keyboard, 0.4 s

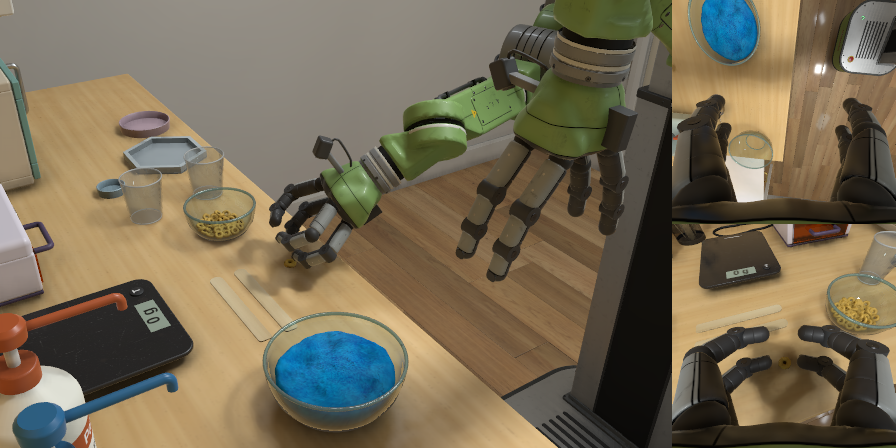R -74 523 821, -81 54 -22, -26 0 96, 27, tips 18 -22 130, 18 22 131, -18 22 131, -18 -22 131. L 183 341 551, -9 100 2, 81 6 58, 126, tips 18 74 147, 18 -74 147, -18 -74 147, -18 74 147. Camera 562, 0 52 86, 100 0 0

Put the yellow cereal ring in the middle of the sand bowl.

R> a2 f13 s1 x9 thumb 0 3 0 index 0 -4 -1 middle 0 -4 -1 ring 0 4 -1
